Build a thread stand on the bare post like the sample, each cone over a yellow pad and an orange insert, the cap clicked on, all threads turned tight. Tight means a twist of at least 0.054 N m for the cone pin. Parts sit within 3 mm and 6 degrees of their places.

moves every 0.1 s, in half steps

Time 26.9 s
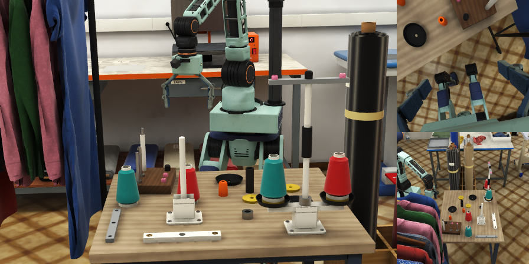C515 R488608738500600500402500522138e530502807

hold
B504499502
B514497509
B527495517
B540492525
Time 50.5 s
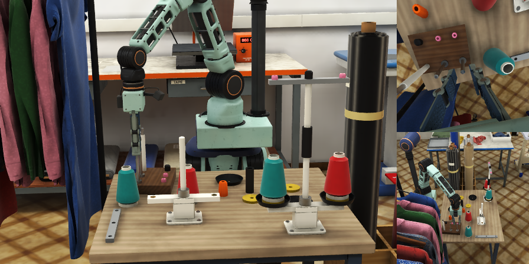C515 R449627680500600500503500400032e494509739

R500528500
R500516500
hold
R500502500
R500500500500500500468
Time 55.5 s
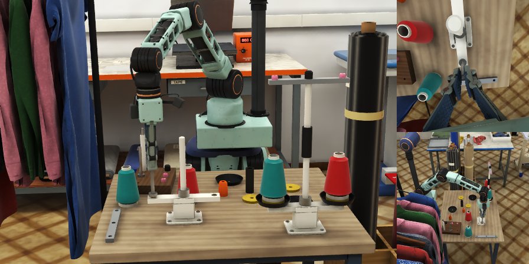C515 R466621624500600499521499402008e490528706

R500502500500568500500
R502502500500600498500
R502502500500608498500
R502502500502612500500
R502502500502610500500
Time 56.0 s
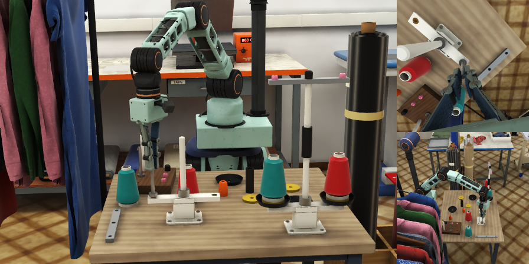C515 R466621624500600499440500420008e494528705

R502502500500610498500
R502502500500610498500
R502502500502608498500
R502502500502610498500
R502502500502610498500
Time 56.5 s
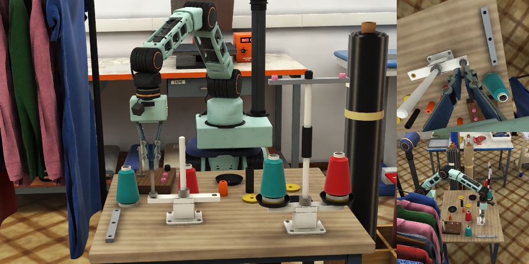C515 R466621624500600499400500509008e500528702

R502502500502612498500
R502502500502610498500
R504502499500608498500
R504502499500608498500
R504502497502610498500
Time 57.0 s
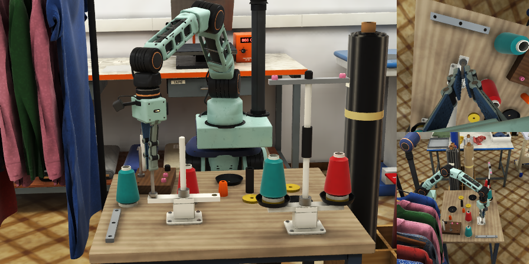C515 R466621624500600499458501591008e506528700

R504502497502610498500
R504504499500610498500
R504504499500608498500
R504504499502610498500
R504504497502612498500
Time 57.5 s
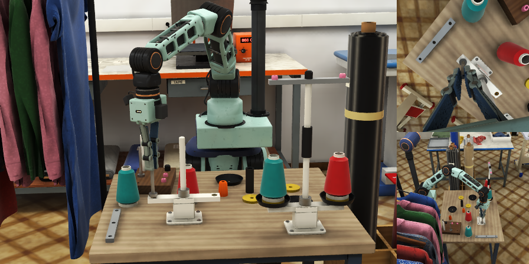C515 R466621624501600499546501589008e511530697

R504504499502610498500
R504504499502608498500
R504504499502610500500
R504504499502586500510
R504504497502542500500
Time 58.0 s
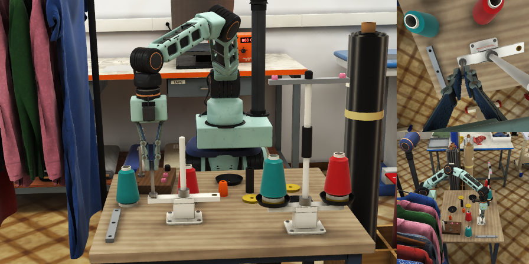C515 R466621624500600499600500501009e517533694

hold
R500500500500500500500
R498498502498476500500
R498500500498434500500
R498500500500404500500
